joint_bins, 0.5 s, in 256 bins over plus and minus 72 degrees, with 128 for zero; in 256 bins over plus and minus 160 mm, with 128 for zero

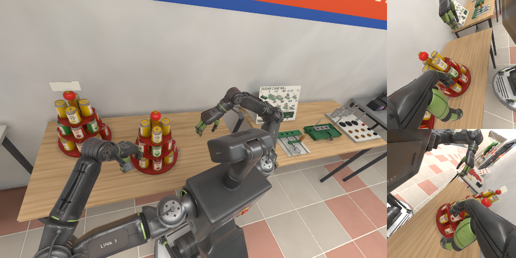R joints 106 57 -70 122 124 -76 -12, 316 -117 325, 1 1 -100, 9 100 1, 64, tips 15 7 124, 24 86 126, 6 86 126, -10 40 66, -22 39 60. L joints 96 87 -60 126 123 -82 -13, 302 269 301, -1 0 -100, -50 87 0, 63, tips 15 -7 125, 24 -85 125, 7 -86 125, -10 -41 66, -21 -39 60. Torso joints 360. Base. Camera -124 352 972, 53 -46 -71, -50 -85 17

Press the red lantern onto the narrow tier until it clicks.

125 135 128 134 128 130 126 170 128 128 128 128 128 128 128 128 128 128 128 128 128 128 128 128 128 128 128 128 128 128 169 128 128 128 128 128 128 128 128 128 128 128 128 128 128 128 128 128 128 128
